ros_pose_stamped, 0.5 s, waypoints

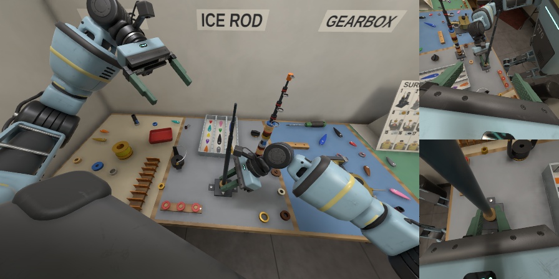R 435 92 44, -33 60 -73, 88 48 0, 27. L 468 274 338, -13 -76 -63, -98 18 -1, 110. Base. Head 26 46. Camera 202 35 505, 63 30 -72, 44 -90 0
right_pose: {position: {x: 0.4353, y: 0.0921, z: 0.0442}, orientation: {x: -0.472, y: -0.801, z: -0.188, w: 0.315}}
right_gripper: {position: 0.0271}
left_pose: {position: {x: 0.4681, y: 0.2742, z: 0.3380}, orientation: {x: 0.575, y: -0.696, z: 0.279, w: 0.327}}
left_gripper: {position: 0.1100}
base: {forward: 0.0000, left: 0.0000, turn_left: 0.000}
head: {pan: 0.452, tilt: 0.800}

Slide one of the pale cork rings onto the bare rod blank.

right_pose: {position: {x: 0.4351, y: 0.0917, z: 0.0410}, orientation: {x: -0.474, y: -0.800, z: -0.185, w: 0.317}}
right_gripper: {position: 0.0421}
left_pose: {position: {x: 0.4684, y: 0.2742, z: 0.3377}, orientation: {x: 0.575, y: -0.696, z: 0.279, w: 0.327}}
base: {forward: -0.0002, left: 0.0000, turn_left: 0.000}
